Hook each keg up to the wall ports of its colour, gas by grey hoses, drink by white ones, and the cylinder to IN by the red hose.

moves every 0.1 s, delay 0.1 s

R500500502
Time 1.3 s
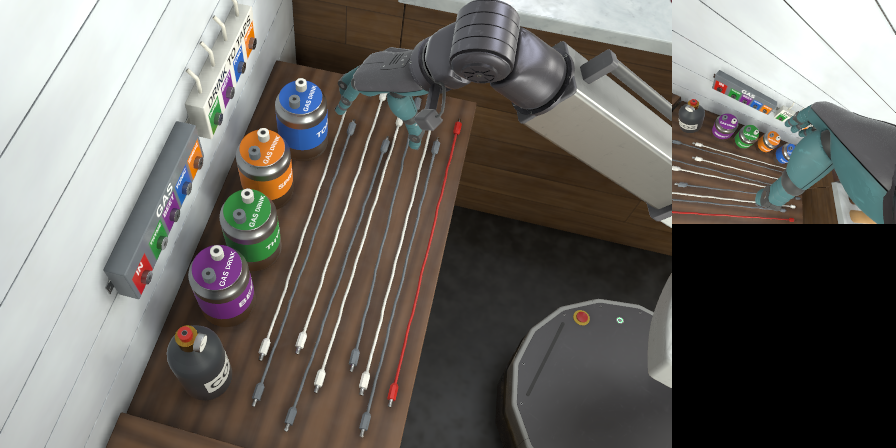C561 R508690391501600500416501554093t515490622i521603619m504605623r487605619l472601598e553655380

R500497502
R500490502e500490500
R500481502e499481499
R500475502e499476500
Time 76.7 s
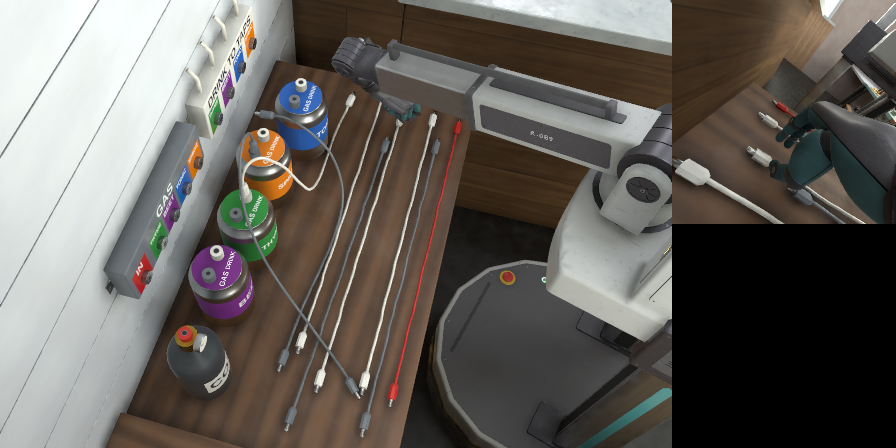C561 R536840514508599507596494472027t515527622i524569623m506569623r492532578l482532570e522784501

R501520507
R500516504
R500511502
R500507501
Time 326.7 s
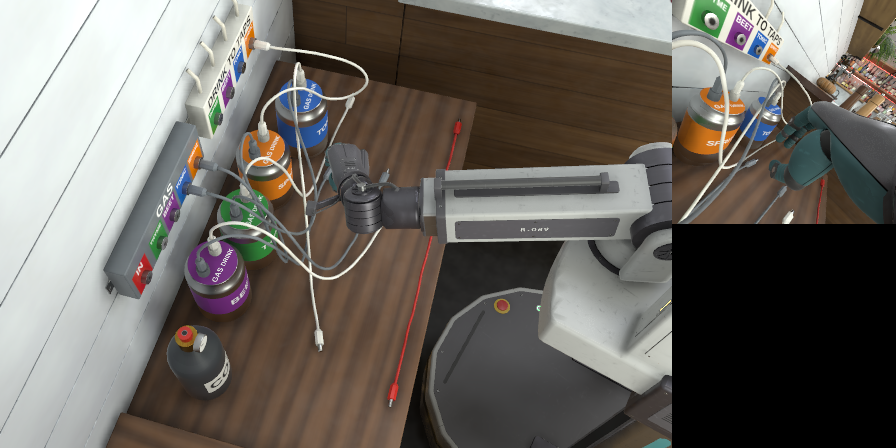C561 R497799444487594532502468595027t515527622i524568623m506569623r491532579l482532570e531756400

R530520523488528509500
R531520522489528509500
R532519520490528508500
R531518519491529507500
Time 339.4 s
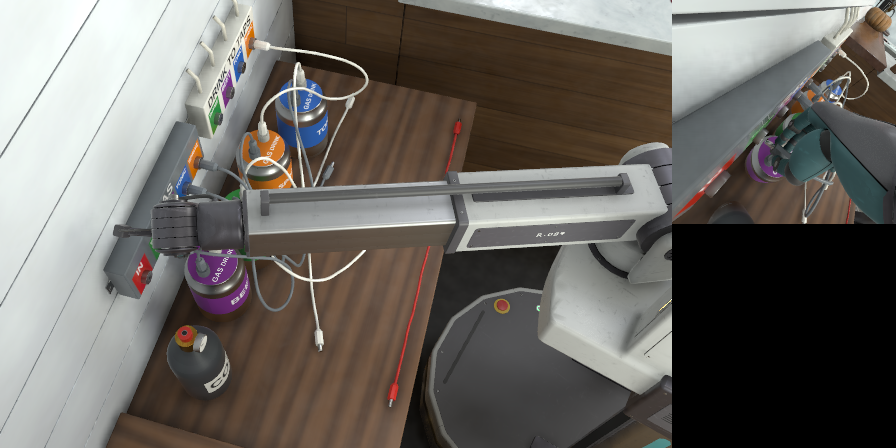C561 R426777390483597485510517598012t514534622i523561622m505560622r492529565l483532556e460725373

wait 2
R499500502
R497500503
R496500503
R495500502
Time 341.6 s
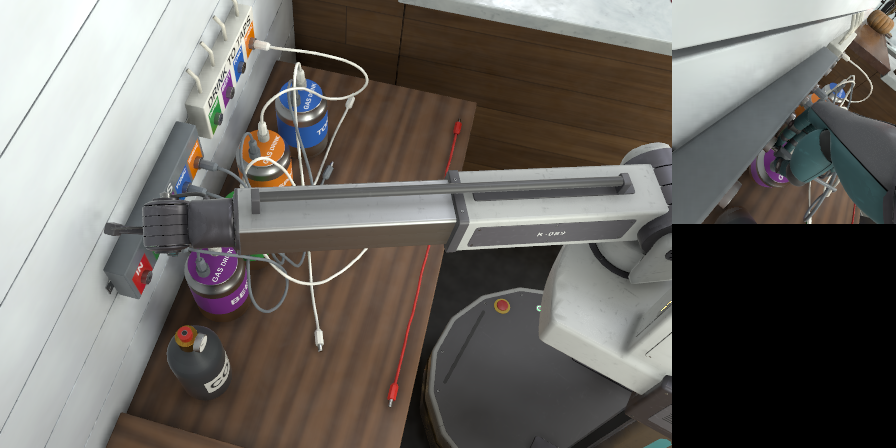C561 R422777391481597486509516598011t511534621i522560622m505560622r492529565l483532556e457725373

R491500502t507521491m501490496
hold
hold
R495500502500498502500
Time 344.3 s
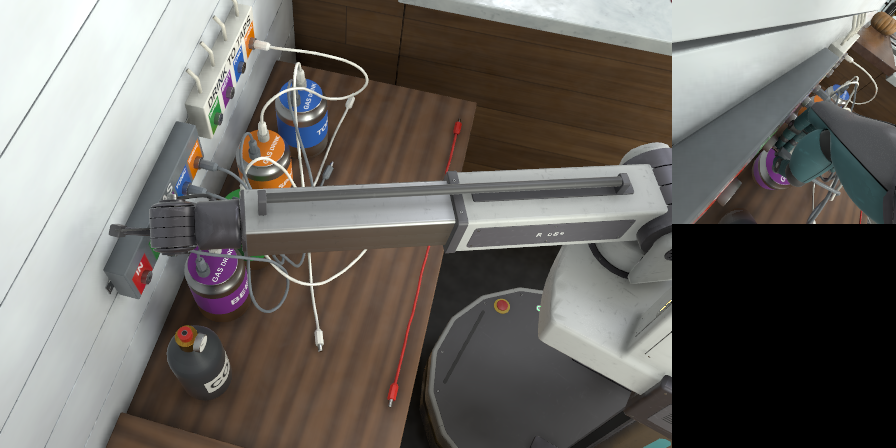C561 R422777391479597485505516599011t512534621i522559622m506560622r492529565l483532556e459726373

R504499501500499500500
R502500501t503520492i499492498m499489495
hold
R500499501
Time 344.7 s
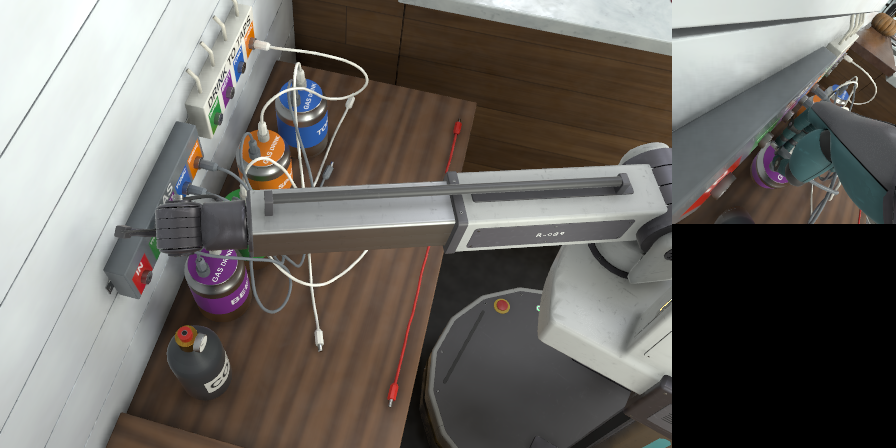C561 R424777390479597485504516599011t513535621i523560622m506560623r492529565l483532556e461725373

hold
hold
R506497500
R515492498500500501500
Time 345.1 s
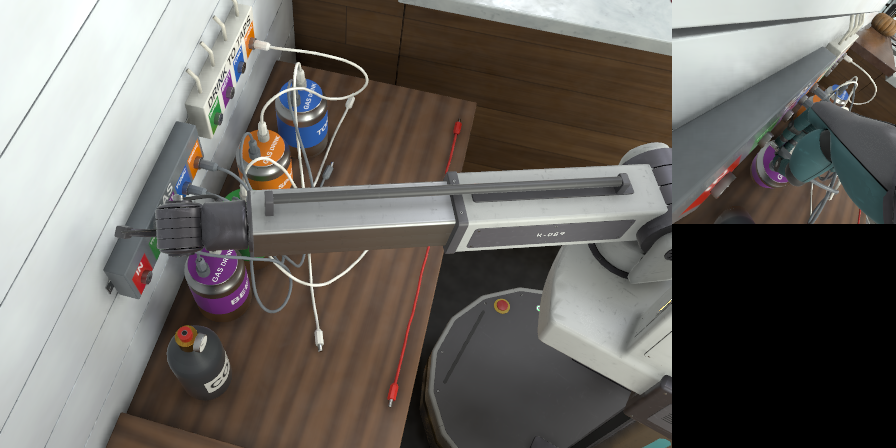C561 R424776390479597485504516599010t513535621i523559622m506560623r492529565l483532556e462725373

R532486499499500503500
R546482503498503505500
R556482516497509506500
R559486530497515507500
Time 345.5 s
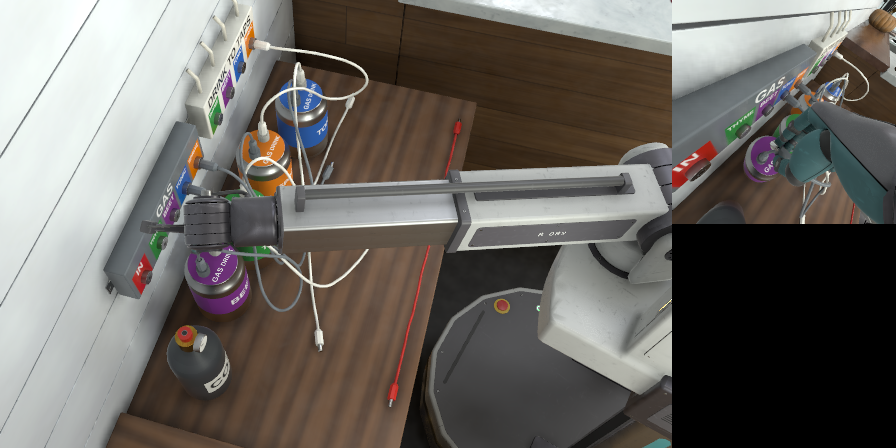C561 R439770390473595485506518598010t513535621i523559622m506560623r492529565l483532556e482720375

R560490538496517507500
R559490540496517507500t502519492i499491497
R559491541497518506500
R559492541497519506500
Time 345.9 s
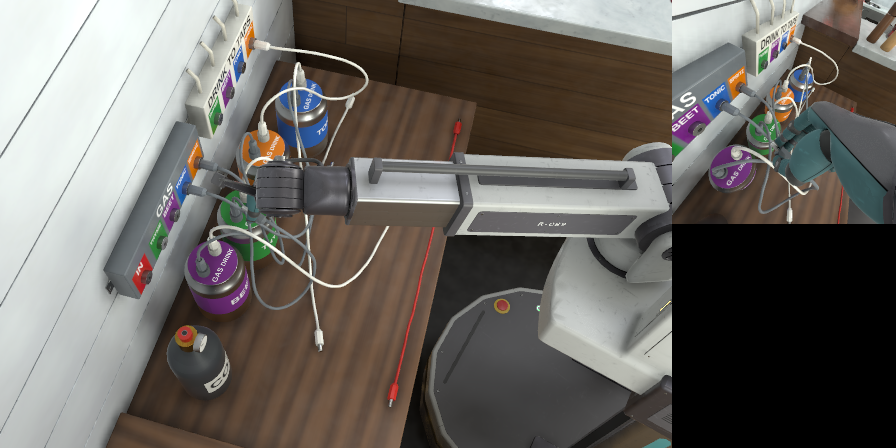C561 R464765405459591488527525593010t512535621i523559622m506560623r492529565l483532556e507717387

R558494541497519506500
R557498542497520506500
R550513542498520502500
R543529541498521498500
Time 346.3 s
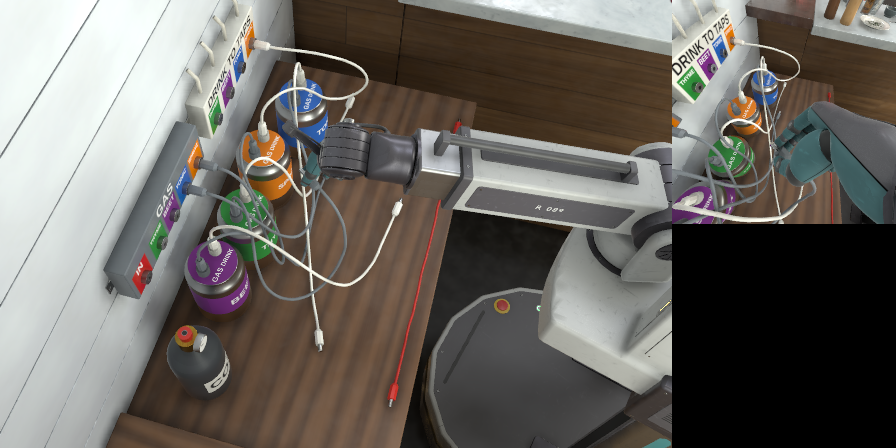C561 R488763422449586497549532581010t512535621i523559622m506561623r492529565l483532556e528719399

R534542539497521495500
R530549538497521493500
R531551537497521492500
R533550536498521491500
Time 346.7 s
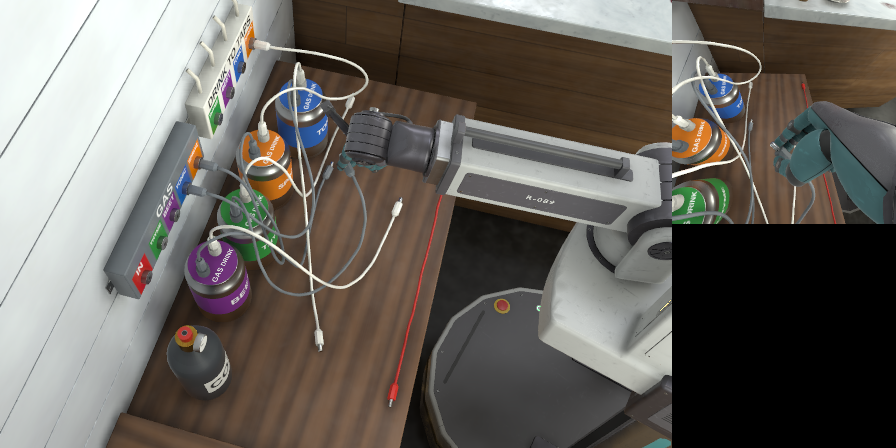C561 R503781438455589508572531562010t512535621i523559622m506561623r492529565l483532556e532733411

R533550536498521491500
R530551537498521491500
R525554536498521491500
R519557534498521490500
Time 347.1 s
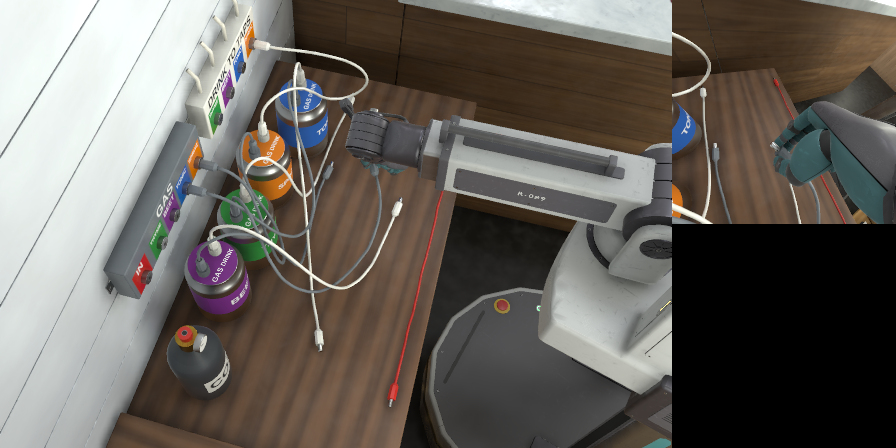C561 R517803453470594516591523536010t512535621i523559622m506561623r492529565l483532556e531750425

R513561532499520489500
R508561530499518490500
R506555526499515492500
R504546522499513493500
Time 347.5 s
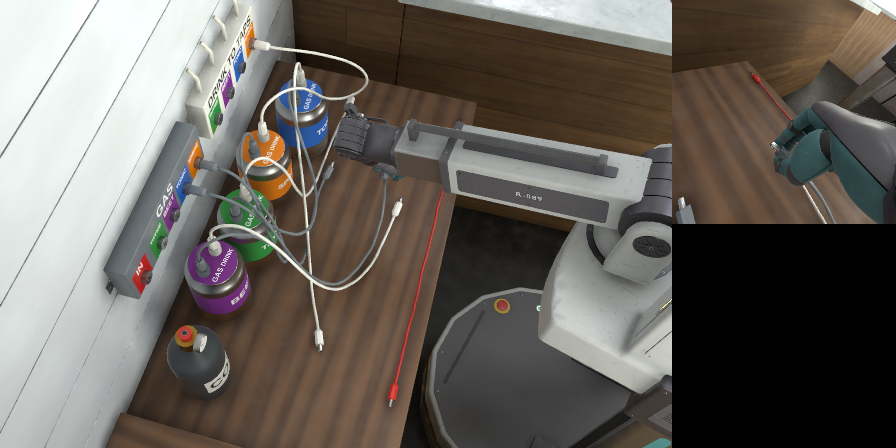C561 R523829466489597520599510509010t512535621i523559622m506561623r492529565l483532556e522773441

R503534515500509495500
R501523509500505497500
R501516505
R500513502t504519493
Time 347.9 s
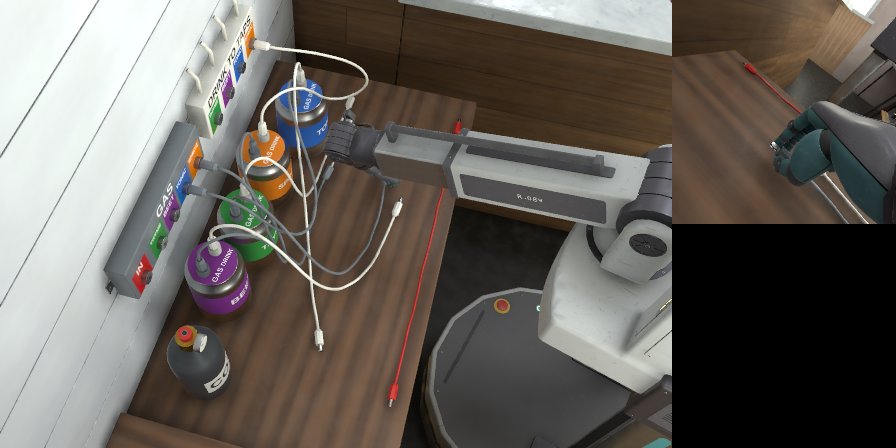C561 R525842471497598521600503497010t512535621i523559622m506560623r492529565l483532556e519783447

R500509500500500500500
R500506500
R500504501
R500503501
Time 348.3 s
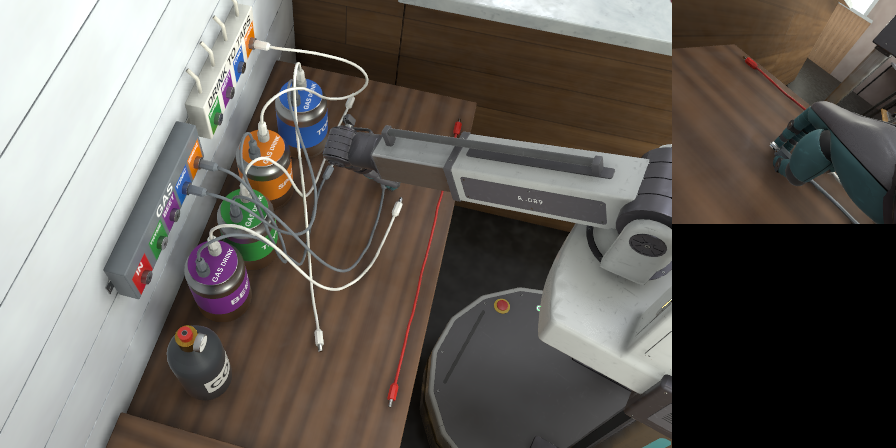C561 R525846472498598521600503497010t512535621i523559622m506560623r492529565l483532556e518787448

hold
hold
hold
hold
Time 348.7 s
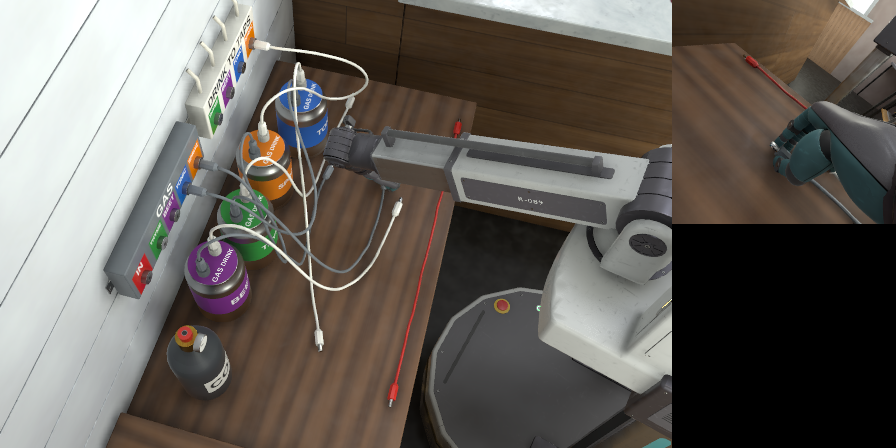C561 R525847472498598521600503497010t512535621i523559622m506560623r492529565l483532556e518788448

Rt503516494i498492498m500490496
Rt501507498i499497499m500496498r500500499l500500501
Rt500499500i501500500m499500500r500500499l500500499
Ri501501500m499501500r499500500l501500500
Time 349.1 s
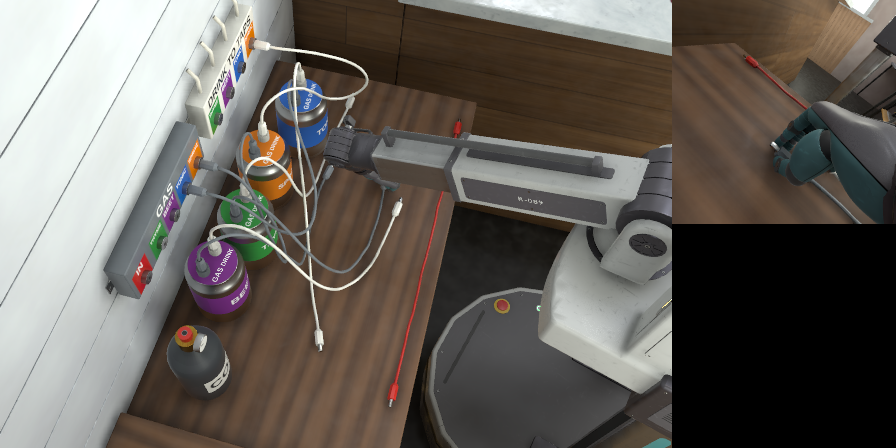C561 R525847472498598521600503497012t512533622i523559622m506561623r492529565l483531556e518788448

Ri500501500m500501500r499500500l501500500
Rt500500499m500501500r501500500l500500501
Rt500498500i500502500m500502500r501500500
Rt501493500i500507500m500506500r500500502l500500502
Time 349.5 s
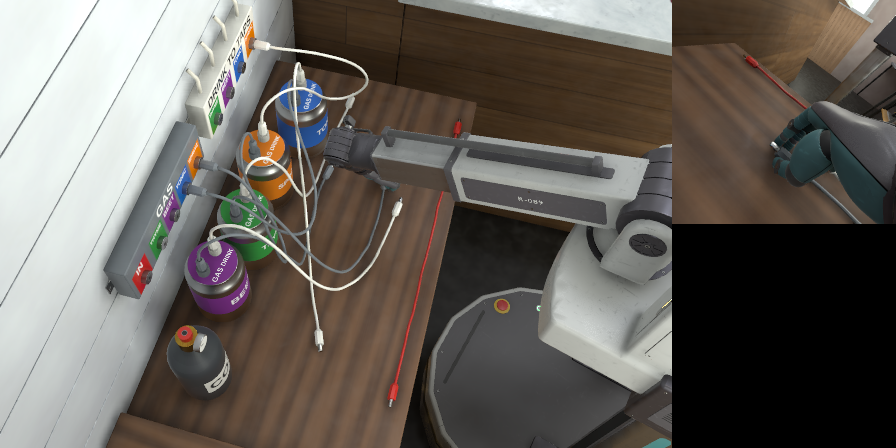C561 R525847472498598521600503497015t512532621i523561622m506563623r492529565l483532556e518788448

Rt502494501i500509501r500500505l500499506
Rr499502509l499500510
Rt502499500l500499508
Ri501500500r500502506l500501507
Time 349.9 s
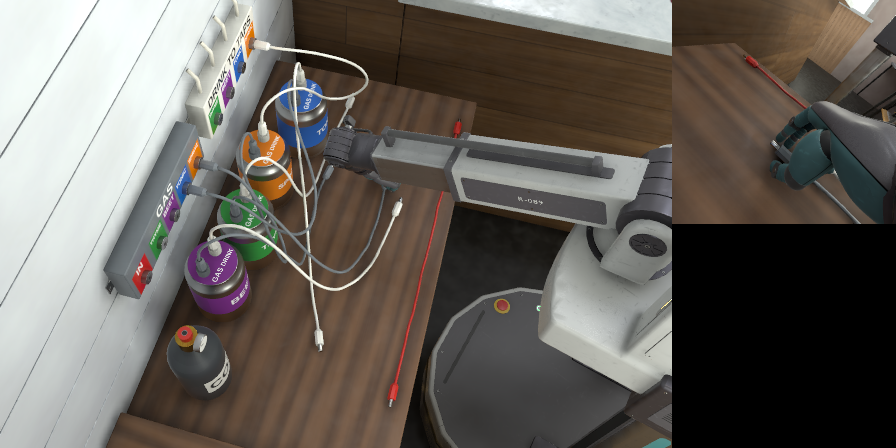C561 R525847472498598521600503497028t514526622i523570623m506568623r491530574l482531565e518788448

Ri500499500r500501503l500502506
Rr500501503l500502504
R500500499
R499500498l500500502
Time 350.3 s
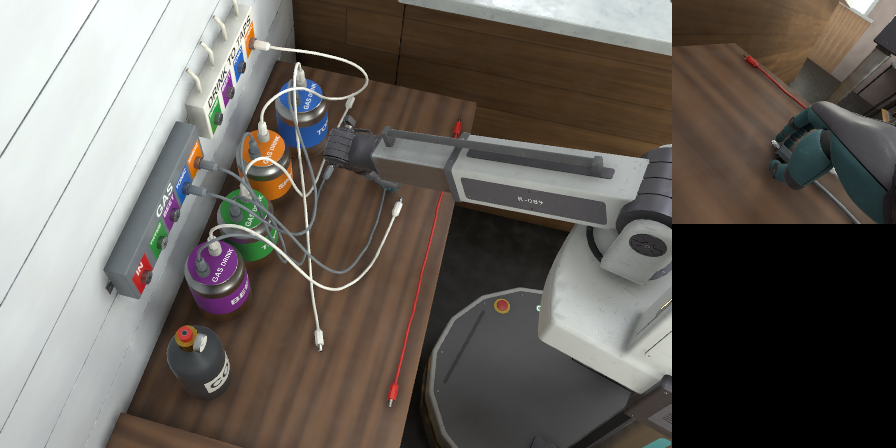C561 R525847471498598521600503497027t515527622i524569623m506568623r491532578l482532569e518788447

R499500496
R500500496l500500501
R500501496
R500501498
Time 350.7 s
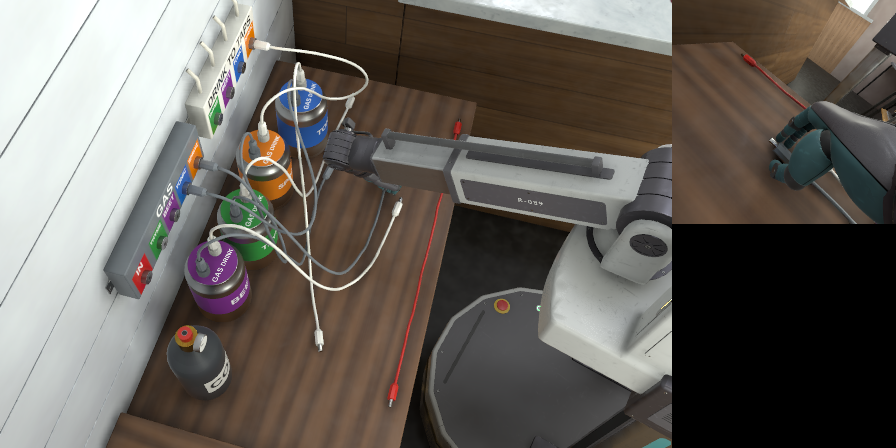C561 R525847469498598521600503497027t515527622i523569623m506568623r491532579l482532570e518788446

R500500500
hold
hold
R500500500500502500500
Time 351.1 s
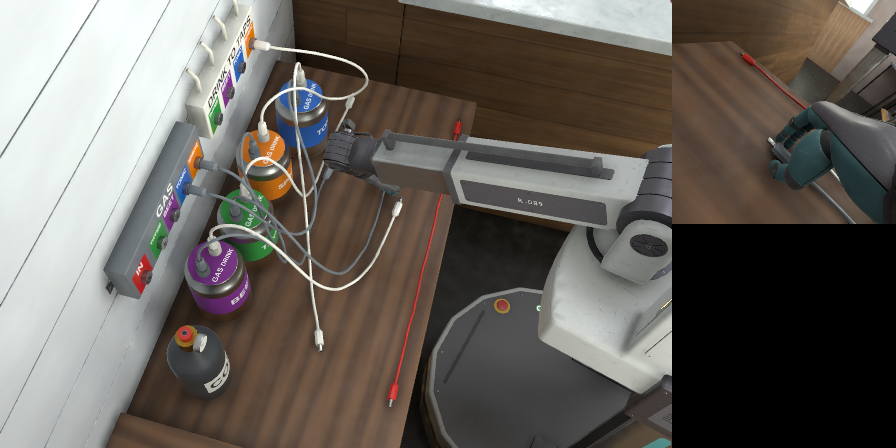C561 R525847469498598521600503497027t515527622i523569623m506568623r491532579l482532570e518788446

R501500500500505500500
R501500499500508500500
R501501499501510500500
R501501499501508500500
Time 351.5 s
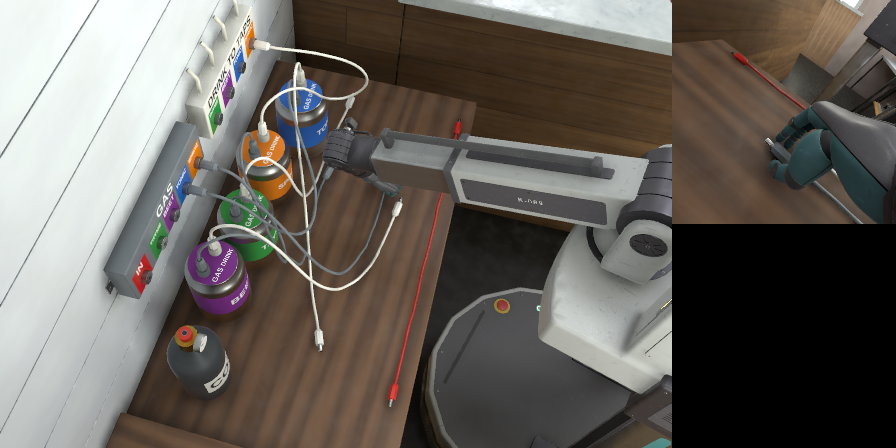C561 R526847469500598522599503487027t515527622i523569623m506568623r491532579l482532570e518788447

R502500499500506500500
hold
hold
hold
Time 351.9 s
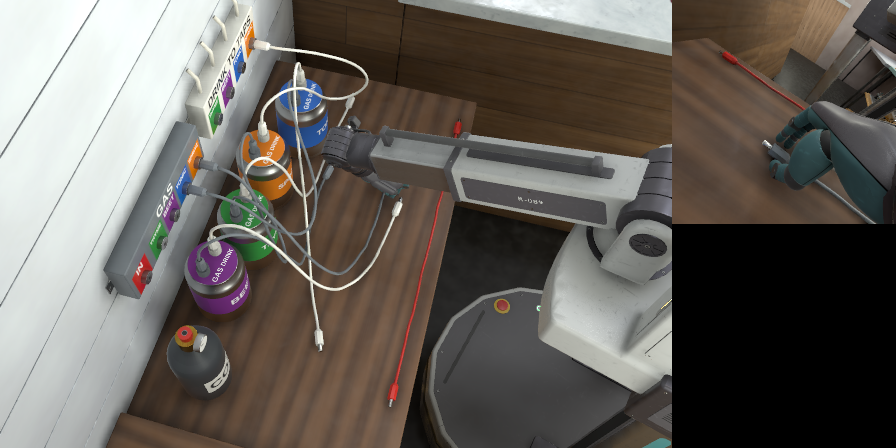C561 R526847468501598522598503481027t515527622i523569623m506568623r491532579l482532570e518788448

R500502501t500503500i500496500m500496500
R501503501t500504500i500495500m500495500
Rt500504500i500494500m500495500
Rt500504500i500494499m500495500
Rt500504500i500495499m500495500
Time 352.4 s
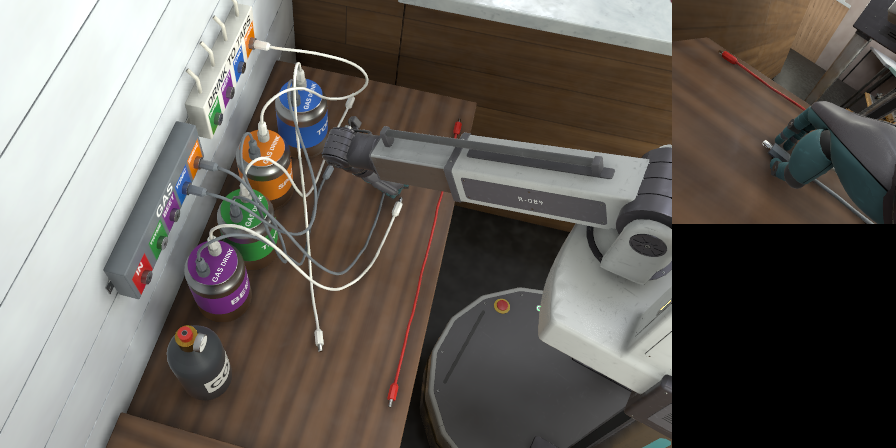C561 R527847468501598522598503481018t515530622i523563623m506564623r491532579l482532570e518788448

Rt500501500i500496499m500495500
Rt500499500i500502500m500495500
Rm500497500
Rt501510497i499499500m500497498r500499498l500500499
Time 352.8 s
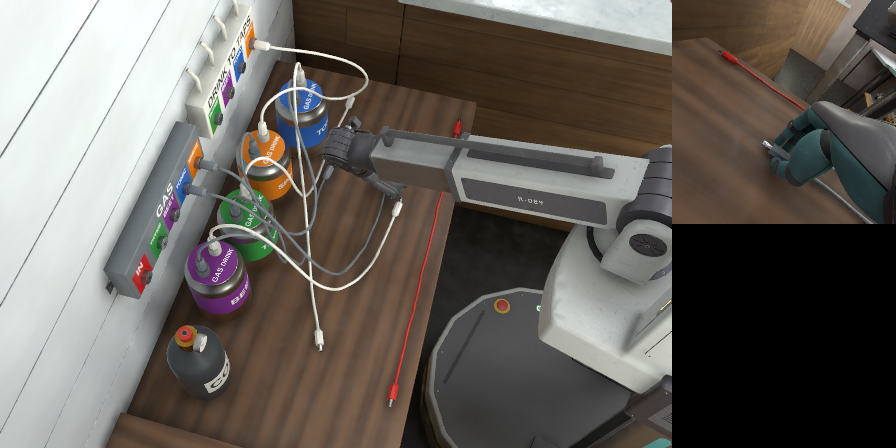C561 R527847468501598522598503481016t514530622i524561622m506560623r491532579l482532570e518788448

Rt502519493i499493498m499493496r500499496l501499497
Rt503524490i498489497m499490494l502499496
Rt502521492m499488495r500499496l502499496
Rr500499496l502499496
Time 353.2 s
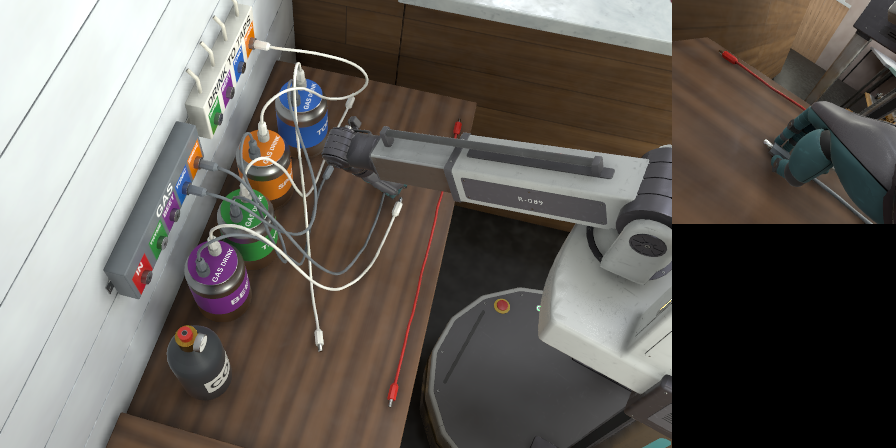C561 R526847468501598522598503481012t515534621i523562622m506560622r492531576l483531567e518788448

R500498500r500499496l501499496
R500492500501500501500r500499496l501499496
R500481499501499503500t501515495i500492499m500491496r500499496l501500496
R499464496502497506500t501513495i500493498r500499496
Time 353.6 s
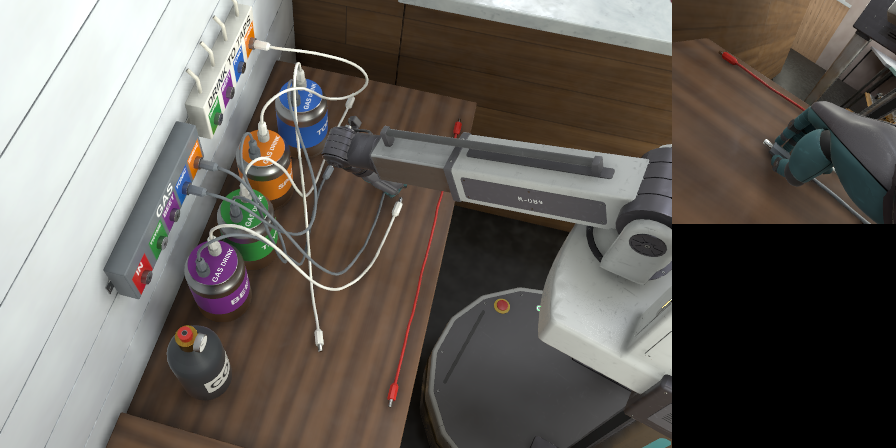C561 R526845468500597523598504482012t515534621i523562622m506560623r492530571l484530562e519784447

R498450490502493508500r500499496l500500498
R496443481501487508500t501515495r500499496l500500498
R493441474500482508500t501517493i499493498m499490495r500499496
R491440470500480508500t502520492i498492497m499489494r500500496l500501499
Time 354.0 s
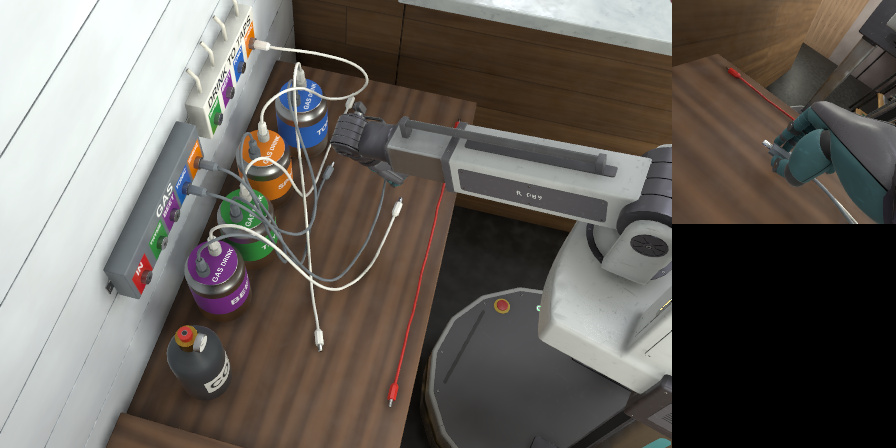C561 R524824462486596523599516496012t515533621i524561623m506560623r492528567l484530558e526762436

R489441470501480508500i498491497m499488494
R486443472502481509500l500501500
R480444474502481509500r500500497
R472446476502482509500
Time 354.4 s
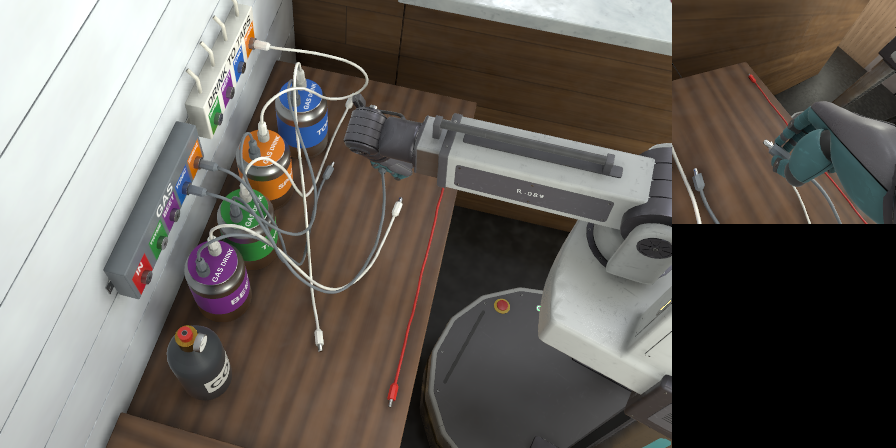C561 R518798449468593519593528524012t515534621i523561622m506559623r492528565l483531557e533741420

R467447477502482509500
R468446476503482509500
R471449472503481508500
R473456464502479505500
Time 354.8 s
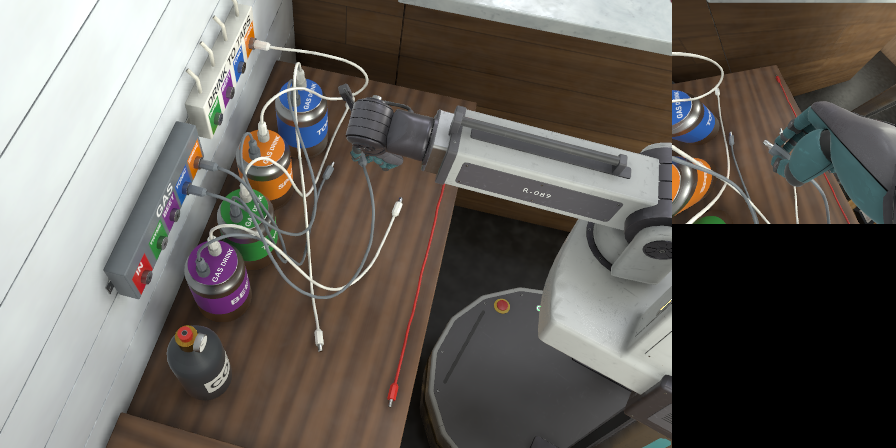C561 R505775439453587512580537548012t515534621i523561622m506559623r492528564l483531556e532724410

R473467457502477502500
R470482452502476499500
R464492452502475496500
R454494455502477495500
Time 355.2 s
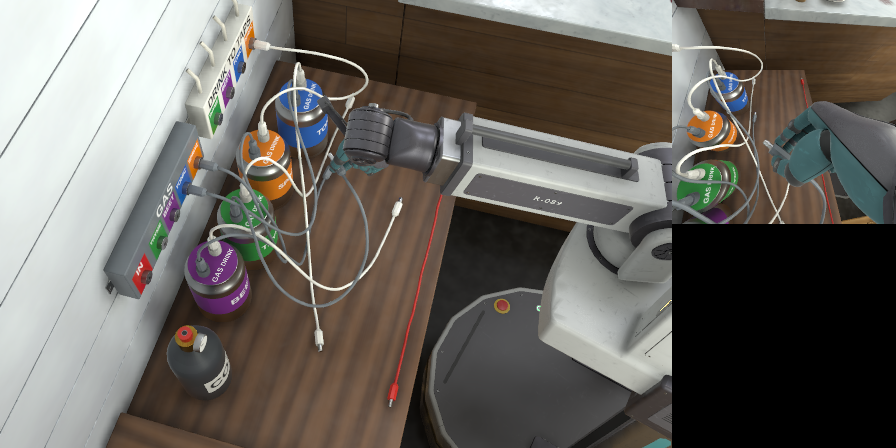C561 R493764419450587498560535572012t515534621i523561622m506559623r492528564l483531556e526716394

R447492459502479495500
R443491461502480495500
R443491462502481496500
R443491461502482496500
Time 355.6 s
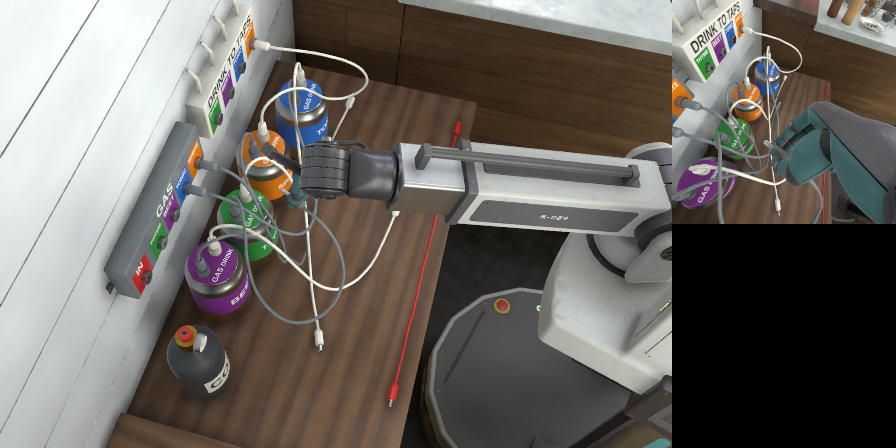C561 R471761401460591488538528588012t515534621i523561622m506559623r492528564l483531556e506713381

R444494463503483495500
R444503469503484493500
R448514478503486492500
R458526492502490491500
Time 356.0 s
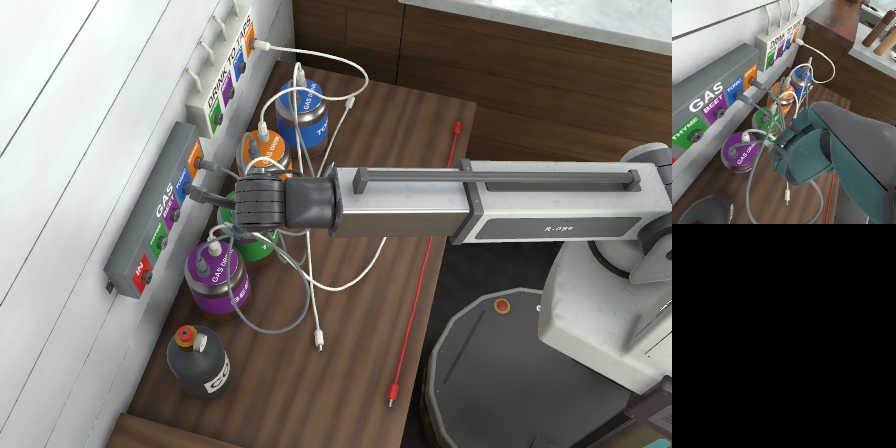C561 R449760387472595484518522596012t515534621i523561622m506559623r492528564l483531556e483712370

R470531502502493492500
R482524505501496494500
R491513504501498497500
R496505503500499499500t501518493m500489495
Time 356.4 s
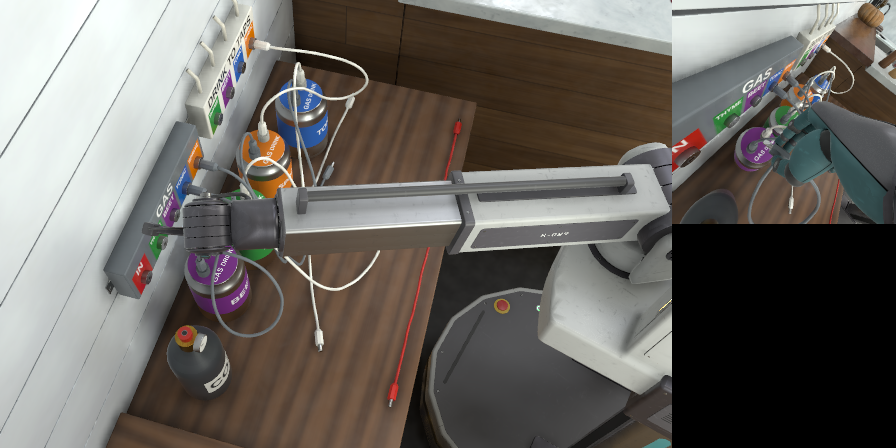C561 R438771386484597485511517598012t515534621i523561622m506559623r492528564l483531556e471720370

Rt500513496i500494499m500492497
R500500501
Rm499491496
hold
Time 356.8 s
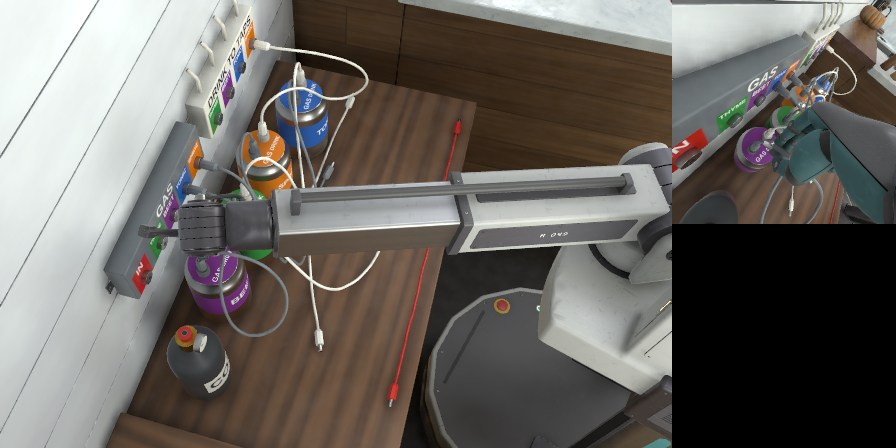C561 R437772387484597484511517598012t513533622i524561623m506560623r492528564l483531556e471721370

hold
hold
hold
hold
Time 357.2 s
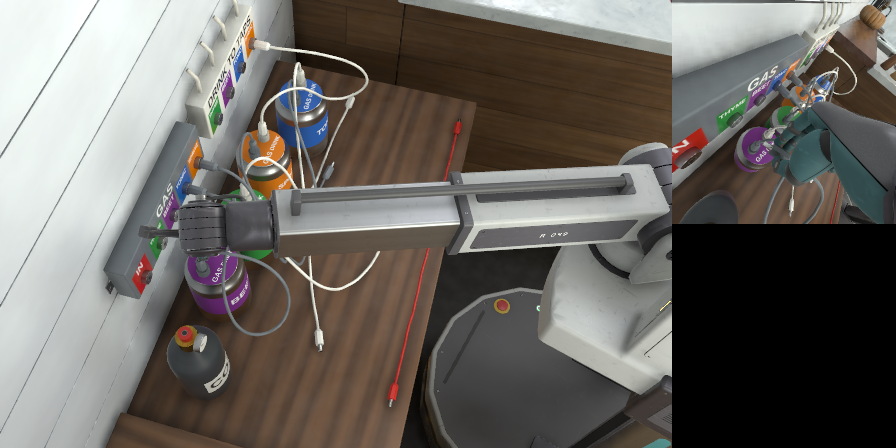C561 R437772387484597484511517598012t513533622i524561623m506560623r492528564l483531556e471721370

hold
hold
R491502503500501500500t503513495
R483505506500503500500
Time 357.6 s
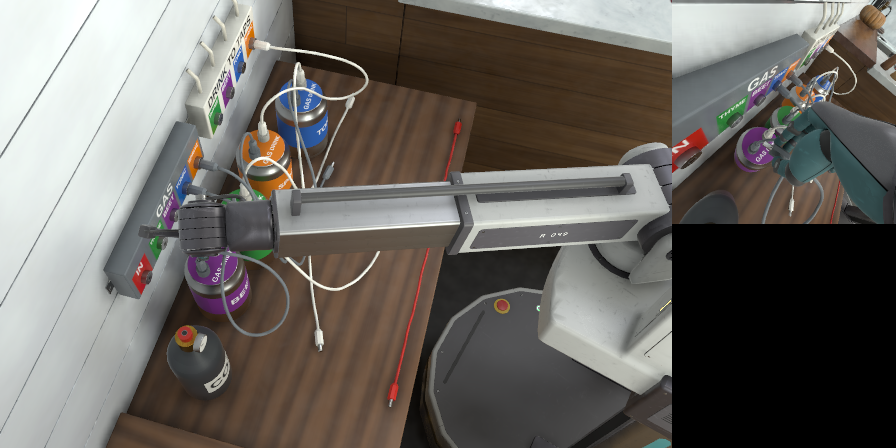C561 R436772387484597485511517598012t513533622i524561623m506560623r492528564l483531556e469721370

R477506507500504501500
R477505507500503501500
R483503506
R490501505
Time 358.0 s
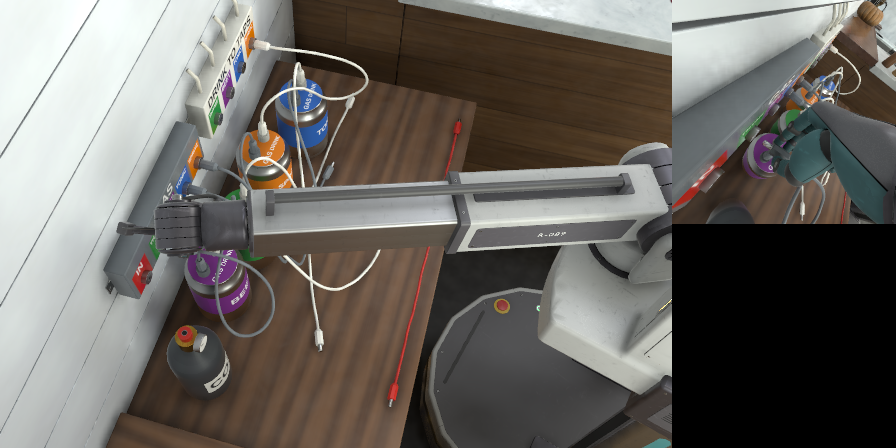C561 R427775389483597486515517597012t514533621i524561623m506560623r492528564l483531556e460723372

R496500503
hold
hold
hold
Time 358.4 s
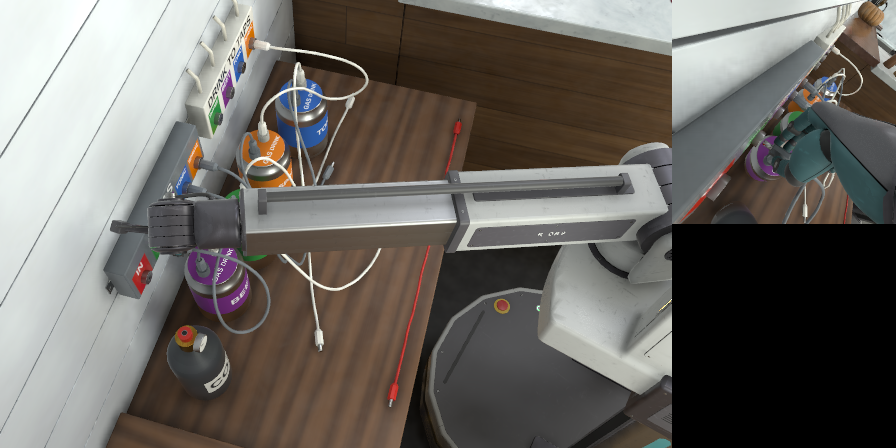C561 R426775390482597486515517597012t514533621i524561623m506560623r492528564l483531556e459723372

hold
hold
hold
hold
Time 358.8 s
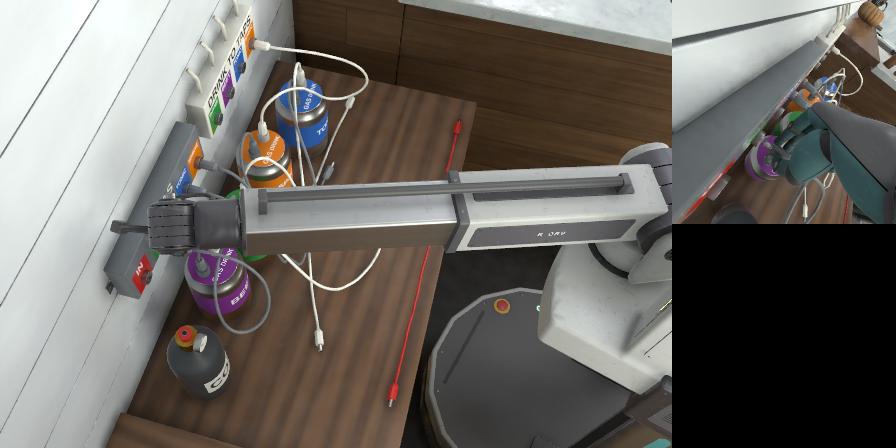C561 R426775390482597486515517597012t514533621i524561623m506560623r492528564l483531556e459723372

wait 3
R499501502500499500500
R498502503500497500500
R497502504
R496500503
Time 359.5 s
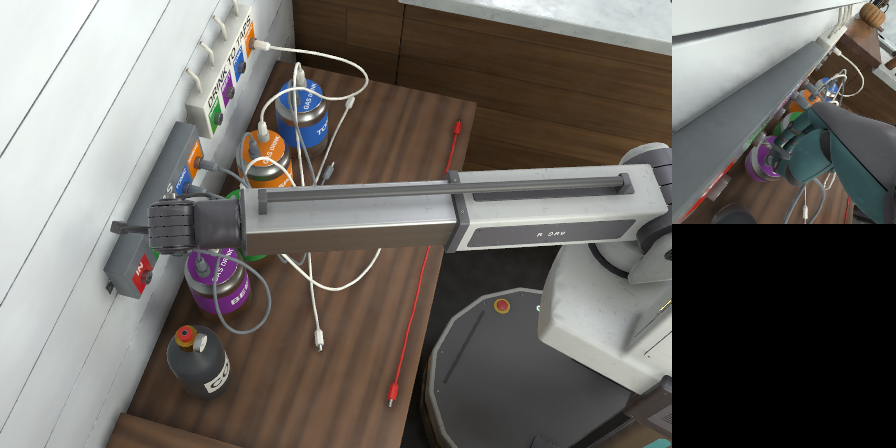C561 R426775390483597485513517598012t514533621i524561623m506560623r492528564l483531556e459724373

R495500502
R496500502
R497500502
R498499502500500501500t503515495i498492498m500489495
